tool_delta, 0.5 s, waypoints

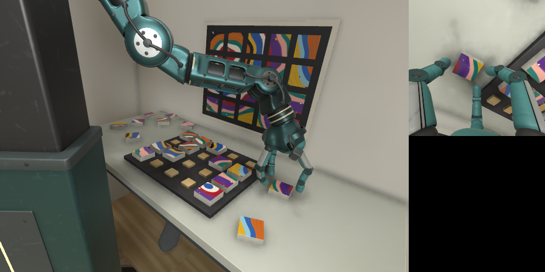R 201 318 471, 0 100 0, -83 0 55, 64, tips 0 -64 152, 25 14 152, -25 15 153. Base. Camera 1194, 2 41 91, 100 -6 0

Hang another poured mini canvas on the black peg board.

R500500516500500500501t500500500i500500500m500500500 B500500500
